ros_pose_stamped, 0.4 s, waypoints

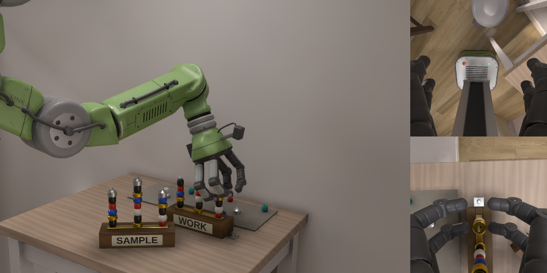R 227 -597 906, -28 -32 -91, -75 66 0, 23, tips 18 -21 131, 18 19 131, -18 20 130, -18 -20 130. L 459 -10 987, 0 0 -100, 0 -100 0, 126, tips 18 74 147, 18 -74 147, -18 -74 147, -18 74 147. Base. Camera -658 -377 1253, 96 -18 -23, -18 -98 3
right_pose: {position: {x: 0.2266, y: -0.5973, z: 0.9056}, orientation: {x: 0.401, y: -0.890, z: 0.088, w: 0.199}}
right_gripper: {position: 0.0234}
right_thumb: {thumb_x: 0.0184, thumb_y: -0.0207, thumb_z: 0.1312}
right_index: {index_x: 0.0184, index_y: 0.0187, index_z: 0.1309}
right_middle: {middle_x: -0.0184, middle_y: 0.0200, middle_z: 0.1305}
right_ring: {ring_x: -0.0184, ring_y: -0.0201, ring_z: 0.1304}
left_pose: {position: {x: 0.4593, y: -0.0100, z: 0.9870}, orientation: {x: -1.000, y: 0.000, z: 0.001, w: 0.001}}
left_gripper: {position: 0.1261}
left_thumb: {thumb_x: 0.0184, thumb_y: 0.0740, thumb_z: 0.1466}
left_index: {index_x: 0.0184, index_y: -0.0741, index_z: 0.1465}
left_middle: {middle_x: -0.0184, middle_y: -0.0741, middle_z: 0.1465}
left_ring: {ring_x: -0.0184, ring_y: 0.0741, ring_z: 0.1465}
base: {forward: 0.0000, left: 0.0000, turn_left: 0.000}

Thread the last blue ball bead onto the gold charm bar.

right_pose: {position: {x: 0.2275, y: -0.5963, z: 0.9186}, orientation: {x: 0.389, y: -0.895, z: 0.085, w: 0.200}}
right_gripper: {position: 0.0275}
right_thumb: {thumb_x: 0.0184, thumb_y: -0.0216, thumb_z: 0.1310}
right_index: {index_x: 0.0184, index_y: 0.0211, index_z: 0.1309}
right_middle: {middle_x: -0.0184, middle_y: 0.0215, middle_z: 0.1305}
right_ring: {ring_x: -0.0184, ring_y: -0.0215, ring_z: 0.1304}
left_pose: {position: {x: 0.4592, y: -0.0099, z: 0.9870}, orientation: {x: -1.000, y: 0.000, z: 0.001, w: 0.001}}
base: {forward: 0.0001, left: 0.0000, turn_left: 0.000}
